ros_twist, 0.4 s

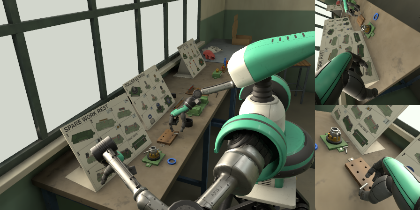R 458 -276 46, -4 29 -96, 86 50 11, 22, tips 15 19 125, 15 69 126, 6 43 74, -10 40 66, -21 39 59. L 496 283 147, 42 6 -91, -2 100 6, 39, tips 15 -10 125, 15 -83 126, 6 -44 74, -10 -40 66, -22 -39 59. Base. Camera -14 896 782, 40 -81 -42, -90 -43 -3

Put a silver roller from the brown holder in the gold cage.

right_twist: {linear: {x: -0.008, y: -0.003, z: 0.000}, angular: {x: 0.22, y: 0.11, z: -1.08}}
right_gripper: {position: 0.002}
right_thumb: {thumb_x: 0.002, thumb_y: 0.035, thumb_z: -0.007}
right_index: {index_x: 0.005, index_y: -0.034, index_z: -0.010}
right_middle: {middle_x: 0.000, middle_y: 0.000, middle_z: -0.003}
right_ring: {ring_x: 0.000, ring_y: 0.000, ring_z: -0.003}
right_little: {little_x: 0.000, little_y: 0.000, little_z: 0.000}
left_twist: {linear: {x: 0.000, y: 0.000, z: 0.000}, angular: {x: 0.00, y: 0.00, z: 0.00}}
left_gripper: {position: 0.039}
left_thumb: {thumb_x: 0.000, thumb_y: 0.000, thumb_z: 0.000}
left_index: {index_x: 0.000, index_y: 0.000, index_z: 0.000}
left_middle: {middle_x: 0.000, middle_y: 0.000, middle_z: 0.000}
left_ring: {ring_x: 0.000, ring_y: 0.000, ring_z: 0.000}
left_little: {little_x: 0.000, little_y: 0.000, little_z: 0.000}
cmd_vel: {linear: {x: 0.000, y: 0.000}, angular: {z: 0.000}}
